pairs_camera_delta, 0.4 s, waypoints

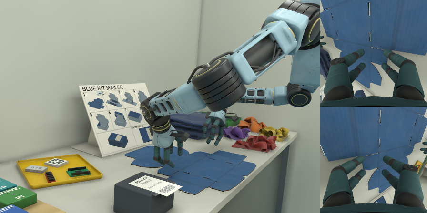R 215 139 1372, -34 88 -33, -41 -46 -79, 40, tips 18 -28 131, 19 28 131, -19 27 131, -19 -27 131. L 38 171 1091, 24 78 57, -48 61 -63, 39, tips 18 28 131, 19 -27 131, -19 -28 131, -19 27 131. Base. Camera 392, 6 -99 -15

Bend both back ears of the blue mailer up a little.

R: position x=-15 y=+0 z=+16 rotation rx=-8.5 ry=-1.0 rz=+5.2 grip=+1 thumb thumb_x=+0 thumb_y=+0 thumb_z=+0 index index_x=+0 index_y=+1 index_z=+0 middle middle_x=+0 middle_y=+0 middle_z=+0 ring ring_x=+0 ring_y=-1 ring_z=+0 | L: position x=-21 y=+1 z=+7 rotation rx=+8.6 ry=+1.5 rz=-5.3 grip=-1 thumb thumb_x=+0 thumb_y=+0 thumb_z=+0 index index_x=+0 index_y=+0 index_z=+0 middle middle_x=+0 middle_y=+0 middle_z=+0 ring ring_x=+0 ring_y=+1 ring_z=+0 | base forward=+0 left=+0 turn_left=+0.0
